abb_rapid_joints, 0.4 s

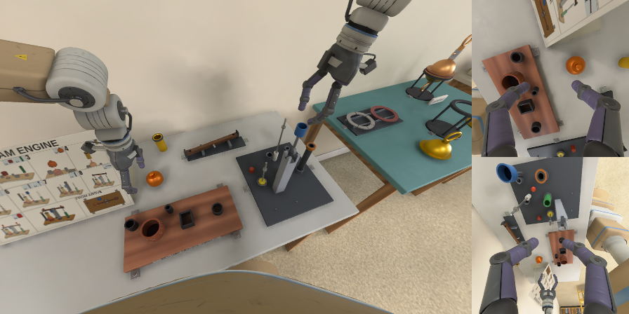R joints 133 16 -131 79 -57 53 -32, 452 -178 1115, -5 24 -97, -99 -16 1, 39, tips 0 -28 146, 0 28 146. L joints 113 31 -123 109 -72 10 -11, 372 293 941, -2 13 -99, 100 9 -1, 70, tips 0 44 146, 0 -43 147. Torso joints 524. Base. Head 0 52. Camera 96 0 1387, 62 0 -79, 0 -100 0
T_ROB_R: MoveAbsJ [133.0,16.2,-130.8,78.8,-56.5,53.2,-32.3], vmax, fine, tool0;
T_ROB_R: g_MoveTo 38.8;
T_ROB_R: Set_thumb [0.0,-27.8,145.6];
T_ROB_R: Set_index [0.0,27.6,146.2];
T_ROB_L: MoveAbsJ [113.3,30.9,-123.1,109.0,-71.8,10.1,-11.4], vmax, fine, tool0;
T_ROB_L: g_MoveTo 70.2;
T_ROB_L: Set_thumb [0.0,43.9,145.7];
T_ROB_L: Set_index [0.0,-43.0,146.6];
Set_torso [524.4];
Set_base [0.0,0.0,0.0];
Set_head [0.0,51.6];

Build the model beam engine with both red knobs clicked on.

T_ROB_R: MoveAbsJ [120.6,15.5,-130.0,73.1,-56.2,49.3,-51.6], vmax, fine, tool0;
T_ROB_R: g_MoveTo 39.3;
T_ROB_R: Set_thumb [0.0,-28.0,145.7];
T_ROB_R: Set_index [0.0,28.1,146.2];
T_ROB_L: MoveAbsJ [109.5,26.8,-124.0,93.1,-73.2,14.4,-5.6], vmax, fine, tool0;
T_ROB_L: g_MoveTo 71.1;
T_ROB_L: Set_thumb [0.0,44.3,145.7];
T_ROB_L: Set_index [0.0,-43.1,146.6];
Set_torso [523.5];
Set_head [-0.1,51.6];
